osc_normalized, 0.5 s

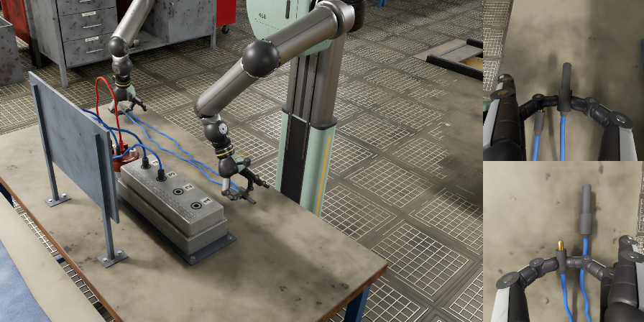R 437 -528 881, -6 -21 -98, -100 -1 6, 7, tips 0 -15 128, 23 89 140, 0 10 130, -23 88 139. L 425 208 883, -10 52 -85, 99 3 -10, 13, tips 0 18 127, 23 -85 143, 0 -13 130, -23 -93 137. Base. Camera 1306 1122 1838, -58 -61 -54, -75 66 5

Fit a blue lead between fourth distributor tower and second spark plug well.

[-0.008, 0.083, 0.280, 0.000, 0.000, 0.000, 1.00, 0.000, -0.055, 0.049, 0.000, 0.002, -0.006, 0.000, 0.074, 0.077, 0.000, -0.057, 0.030, 0.003, -0.080, 0.281, 0.000, 0.000, 0.000, 1.00, 0.000, 0.051, 0.038, 0.000, 0.010, 0.007, 0.000, -0.080, 0.076, 0.000, 0.063, 0.028, 0.000, 0.000, 0.000]
